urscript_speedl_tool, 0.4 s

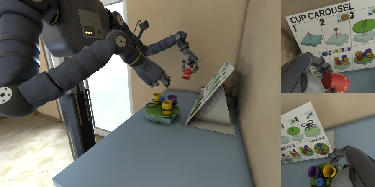R 70 109 549, 29 51 81, 71 45 -55, 64, tips 15 7 124, 24 86 125, 7 86 125, -10 40 66, -21 39 60. L 289 128 832, -32 91 -25, -94 -26 22, 33, tips 14 -23 124, 24 -72 125, 6 -71 125, -10 -43 56, -22 -42 51. Base. Camera 336, -1 30 95, 100 4 0

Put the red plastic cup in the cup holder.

speedl(in_tool([0.006, -0.025, -0.044, 0.25, 0.62, 0.22]), a=5) # right
rq_move(85) # right
set_thumb([0.000, 0.000, 0.000]) # right
set_index([0.000, 0.000, 0.000]) # right
set_middle([0.000, 0.000, 0.000]) # right
set_ring([0.000, 0.000, 0.000]) # right
set_little([0.000, 0.000, 0.000]) # right
speedl(in_tool([0.177, 0.106, 0.058, -0.33, 0.64, -0.12]), a=5) # left
rq_move(207) # left
set_thumb([0.000, 0.000, 0.000]) # left
set_index([0.000, 0.000, 0.000]) # left
set_middle([0.000, 0.000, 0.000]) # left
set_ring([0.000, 0.000, 0.000]) # left
set_little([0.000, 0.000, 0.000]) # left
set_base([0.000, 0.000, 0.000])
